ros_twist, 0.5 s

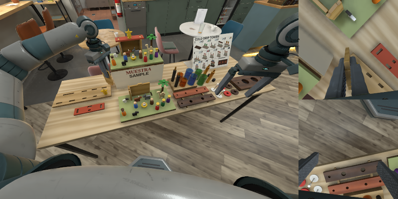R 479 -352 280, 0 0 -100, 0 100 0, 128. L 606 329 224, 0 0 -100, -96 29 0, 10. Base. Camera 129 8 638, 60 7 -80, 11 -99 0

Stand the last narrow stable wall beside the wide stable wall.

right_twist: {linear: {x: 0.000, y: -0.001, z: 0.000}, angular: {x: 0.00, y: 0.00, z: 0.00}}
right_gripper: {position: 0.128}
left_twist: {linear: {x: 0.027, y: -0.232, z: 0.070}, angular: {x: 0.00, y: 0.00, z: -0.71}}
left_gripper: {position: 0.000}
cmd_vel: {linear: {x: 0.000, y: 0.000}, angular: {z: 0.000}}
